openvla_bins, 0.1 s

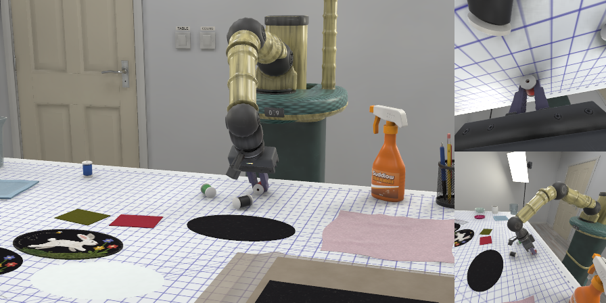R 83 85 1633, 21 70 68, -93 -6 35, 16. Camera 470, -1 -97 -22

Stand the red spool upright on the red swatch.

127 122 126 125 128 128 27
